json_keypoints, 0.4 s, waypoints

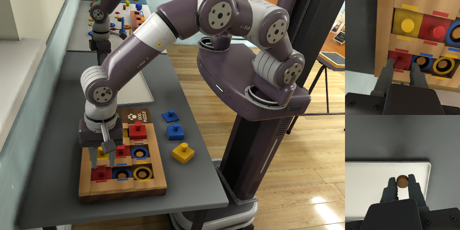R 495 -310 71, 0 0 -100, 19 -98 0, 23. L 555 243 90, 0 0 -100, -99 12 0, 33. Base. Camera 588 718 603, -32 -73 -60, -94 31 12
{"right": {"points": [495.1, -309.5, 190.5, 490.8, -288.7, 70.5, 498.8, -330.8, 70.6]}, "left": {"points": [554.1, 243.1, 210.2, 528.5, 246.5, 90.1, 580.7, 240.2, 90.3]}, "base": [0.0, 0.0, 0.000]}

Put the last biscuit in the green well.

{"right": {"points": [500.2, -234.1, 200.5, 489.7, -216.9, 80.7, 508.0, -251.2, 80.4]}, "left": {"points": [500.5, 211.8, 215.3, 472.2, 215.5, 95.3, 528.9, 208.4, 95.3]}}
